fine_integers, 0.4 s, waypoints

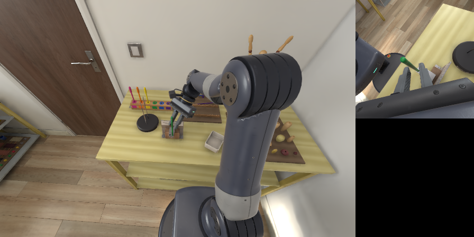R 393 205 168, -45 41 -79, 66 75 1, 22. Base. Head 4 50. Camera 18 159 662, 64 4 -77, 7 -100 0
39312,20493,16838,-8889,-23529,-3122,2207,0,0,0,699,8706

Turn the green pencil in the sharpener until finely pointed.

38875,21072,19905,501,-29452,-145,1507,3,11,2,699,8681
